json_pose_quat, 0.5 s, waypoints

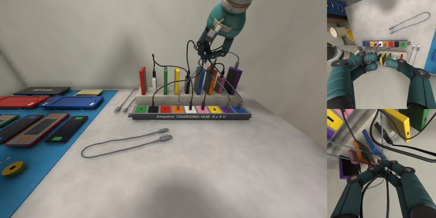R 625 -156 206, 64 1 -76, 45 80 39, 0, tips 0 -8 145, 12 8 147, -12 -4 142. L 486 60 370, 1 -40 -92, 16 91 -39, 16, tips 0 18 130, 12 -16 131, -12 -16 131. Base. Head 0 33. Camera 197 -1 259, 84 0 -54, 0 -100 0
{"right": {"position": [0.625, -0.156, 0.206], "rotation": [0.324, 0.294, 0.892, 0.114], "gripper": 0.000, "thumb": [0.000, -0.008, 0.145], "index": [0.012, 0.008, 0.147], "middle": [-0.012, -0.004, 0.142]}, "left": {"position": [0.486, 0.060, 0.370], "rotation": [0.020, 0.078, 0.976, -0.203], "gripper": 0.016, "thumb": [0.000, 0.018, 0.130], "index": [0.012, -0.016, 0.131], "middle": [-0.012, -0.016, 0.131]}, "base": [0.000, 0.000, 0.000], "head": [-0.001, 0.576]}

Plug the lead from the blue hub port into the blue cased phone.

{"right": {"position": [0.645, -0.152, 0.193], "rotation": [0.327, 0.291, 0.891, 0.120], "thumb": [0.000, 0.023, 0.125], "index": [0.012, -0.018, 0.133], "middle": [-0.012, -0.019, 0.133]}, "left": {"position": [0.470, 0.171, 0.368], "rotation": [0.050, 0.332, 0.933, -0.127], "gripper": 0.017, "thumb": [0.000, 0.018, 0.129], "middle": [-0.012, -0.016, 0.130]}, "head": [-0.002, 0.575]}
